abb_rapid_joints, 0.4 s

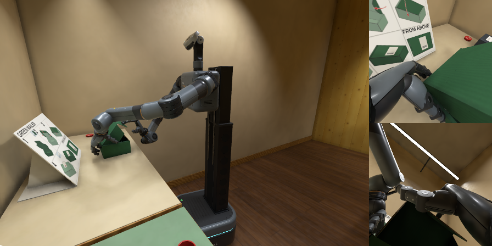R joints 28 35 -70 81 -107 -82 142, 539 -33 166, 97 21 12, -12 -2 99, 37, tips 105 27 81, 24 55 124, 6 106 125, -13 54 120. L joints 59 44 -65 78 94 -50 38, 640 56 74, -42 -52 -74, -91 24 35, 95, tips 17 11 122, 28 -96 126, 6 -105 125, -18 -105 121. Torso joints 684. Base. Camera 493 1060 440, -30 -92 -25, -95 31 -1
T_ROB_R: MoveAbsJ [27.5,35.3,-69.7,80.7,-107.4,-81.9,142.4], vmax, fine, tool0;
T_ROB_R: g_MoveTo 36.6;
T_ROB_R: Set_thumb [105.5,27.2,81.3];
T_ROB_R: Set_index [24.2,55.1,124.3];
T_ROB_R: Set_middle [5.6,105.5,125.1];
T_ROB_R: Set_ring [-13.2,54.0,120.0];
T_ROB_L: MoveAbsJ [59.1,44.1,-64.6,77.8,93.9,-49.7,38.3], vmax, fine, tool0;
T_ROB_L: g_MoveTo 95.3;
T_ROB_L: Set_thumb [16.8,11.3,122.2];
T_ROB_L: Set_index [28.0,-95.7,125.8];
T_ROB_L: Set_middle [5.6,-105.2,124.9];
T_ROB_L: Set_ring [-17.8,-105.2,121.0];
Set_torso [683.5];
Set_base [0.0,0.0,0.0];

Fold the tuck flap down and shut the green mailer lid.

T_ROB_R: MoveAbsJ [26.3,39.4,-69.6,87.6,-102.3,-74.5,139.3], vmax, fine, tool0;
T_ROB_R: g_MoveTo 35.5;
T_ROB_R: Set_thumb [105.5,27.3,81.2];
T_ROB_R: Set_index [24.0,52.1,123.8];
T_ROB_R: Set_middle [5.6,105.8,125.4];
T_ROB_R: Set_ring [-13.2,53.7,119.4];
T_ROB_L: MoveAbsJ [59.1,44.1,-64.5,78.0,94.2,-49.8,37.9], vmax, fine, tool0;
T_ROB_L: g_MoveTo 92.3;
T_ROB_L: Set_thumb [16.8,11.6,122.8];
T_ROB_L: Set_index [27.1,-89.1,127.3];
T_ROB_L: Set_middle [5.6,-105.5,124.8];
T_ROB_L: Set_ring [-18.1,-105.4,121.0];
